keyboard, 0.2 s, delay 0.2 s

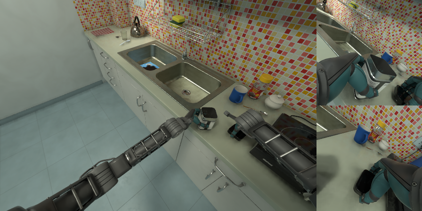R 420 605 360, 0 100 0, 80 0 61, 75, tips 16 2 125, 20 92 126, 4 92 125, -13 91 121. L 257 586 422, 91 42 -4, -4 0 -100, 69, tips 15 -5 124, 21 -89 125, 4 -89 125, -13 -89 121. Camera 639, 0 75 67, 100 0 0

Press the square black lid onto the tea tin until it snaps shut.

R> a19 r28 w9 q8 x15 L> x15 thumb 0 1 0 index 0 -1 -1
